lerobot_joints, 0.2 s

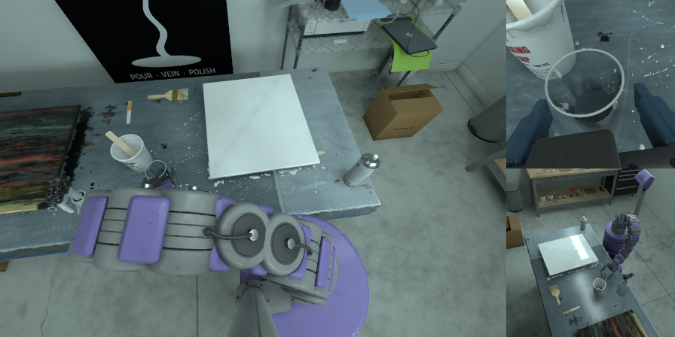R joints -66 18 -8 31 59 -17 5, 407 446 66, 81 25 -53, 29 -96 -1, 94. Torso joints 176. Base. Camera 34 138 803, 44 -6 -90, -14 -99 0
{"j1.pos": -66.3, "j2.pos": 17.9, "j3.pos": -7.6, "j4.pos": 31.2, "j5.pos": 58.5, "j6.pos": -16.7, "j7.pos": 5.5, "grip.pos": 100, "t1.pos": 176.0, "forward.pos": 0.0, "left.pos": 0.0, "turn_left.pos": 0.0}

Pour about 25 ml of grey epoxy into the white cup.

{"j1.pos": -63.7, "j2.pos": 18.5, "j3.pos": -7.9, "j4.pos": 30.5, "j5.pos": 57.0, "j6.pos": -16.7, "j7.pos": 5.0, "grip.pos": 100, "t1.pos": 176.0, "forward.pos": 0.1, "left.pos": 0.0, "turn_left.pos": 0.0}
